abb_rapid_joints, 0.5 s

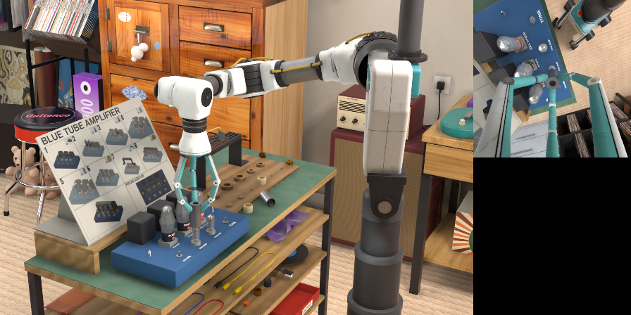R joints 71 24 -74 96 -106 99 142, 470 9 166, 0 2 -100, -28 96 2, 22, tips 0 -16 199, 15 9 199, -15 10 199. Torso joints 487. Base. Camera 149 1747 992, 12 -92 -37, -99 -13 1
MoveAbsJ [71.2,24.4,-73.9,96.1,-106.2,98.7,141.8], vmax, fine, tool0;
g_MoveTo 22.0;
Set_thumb [0.0,-16.3,198.5];
Set_index [15.2,9.4,199.1];
Set_middle [-15.2,9.7,198.9];
Set_torso [487.4];
Set_base [0.0,0.0,0.0];

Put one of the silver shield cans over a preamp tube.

MoveAbsJ [67.8,24.5,-76.0,94.8,-109.6,94.9,140.6], vmax, fine, tool0;
g_MoveTo 7.1;
Set_thumb [0.0,2.0,192.4];
Set_index [-10.9,-7.2,187.1];
Set_middle [10.5,-6.0,187.2];
Set_base [0.1,0.1,0.0];
